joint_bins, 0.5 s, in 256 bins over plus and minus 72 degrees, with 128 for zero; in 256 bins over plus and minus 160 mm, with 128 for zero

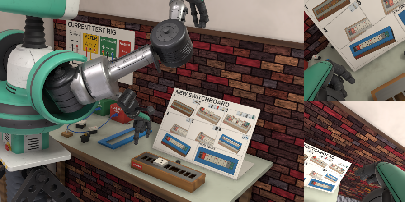R joints 123 37 -70 85 -97 105 -133, 475 -147 607, 0 0 -100, 100 0 0, 96, tips 15 -12 123, 21 106 124, 4 106 125, -13 107 122, -28 104 102. L joints 60 30 -80 104 24 -91 92, 482 65 106, 0 0 -100, -93 -36 0, 45, tips 15 -6 125, 15 -87 126, 7 -44 74, -10 -40 66, -22 -39 59. Torso joints 352. Base. Camera -392 -1102 744, 59 75 -31, 80 -60 6

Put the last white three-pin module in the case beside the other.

128 128 128 128 128 128 128 255 128 128 128 128 128 128 128 128 128 128 128 128 128 128 128 123 163 132 146 132 140 126 118 128 128 128 128 128 128 128 128 128 128 128 128 128 128 128 129 128 128 128
